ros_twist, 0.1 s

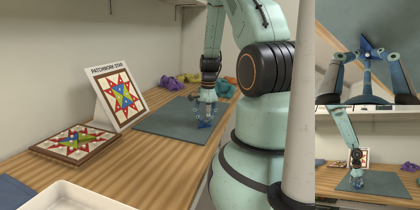R 207 -359 36, -1 1 -100, 41 -91 -1, 22, tips 0 -19 146, 16 9 146, -16 9 146. Base. Camera -2 550 419, 42 -85 -33, -90 -45 1

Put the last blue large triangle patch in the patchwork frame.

twist: {linear: {x: 0.000, y: 0.000, z: 0.000}, angular: {x: 0.00, y: 0.00, z: 0.00}}
gripper: {position: 0.020}
thumb: {thumb_x: 0.000, thumb_y: 0.026, thumb_z: 0.000}
index: {index_x: -0.022, index_y: -0.010, index_z: -0.001}
middle: {middle_x: 0.022, middle_y: -0.011, middle_z: -0.001}
cmd_vel: {linear: {x: 0.000, y: 0.000}, angular: {z: 0.00}}
